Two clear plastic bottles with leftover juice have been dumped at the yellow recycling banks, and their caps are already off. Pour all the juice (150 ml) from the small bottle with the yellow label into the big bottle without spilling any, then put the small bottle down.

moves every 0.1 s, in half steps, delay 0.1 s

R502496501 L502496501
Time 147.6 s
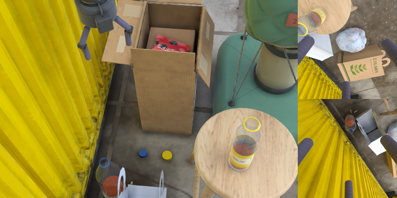C557 R464671400500600500599500487102e503549450 L575665339500600500599500487102e628559392

R502502501 L502502501
R502516501e498522496 L502516501e497522498
R502534501e496538495 L502536501e496538495
R502548501e495550494 L503550502e496552495
R502546501e495550496 L502548501e498552496
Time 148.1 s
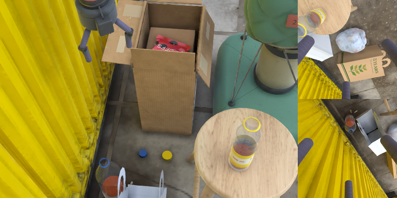C557 R464675400500600500599500487102e503553450 L575669339500600500599500487102e628563392

R503550502e497554498 L502548501e498554499
R503546502e500554500 L502546501e498554499
R503536502e503550502 L502538504e500550503
R502518501
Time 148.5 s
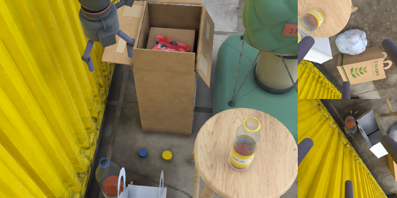C557 R465684400500600500599500487102e503562450 L575678339500600500599500487102e628572392

hold
hold
hold
hold
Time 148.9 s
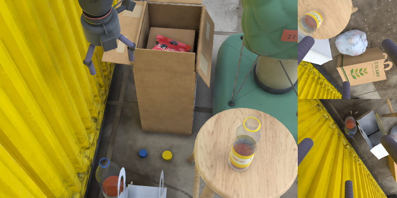C557 R465685400500600500599500487102e503563450 L575680339500600500599500487102e628573392

hold
R514500501494500501500
R532504501488500503500
R557510499478500504500
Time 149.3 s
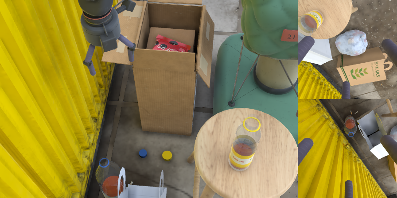C557 R466686400500600499599500487102e504563451 L575680339500600500599500487102e628573392

R577516496470500503500 L502496501
R599524493462500505500
R607530489459500505500
R591524490465500504500
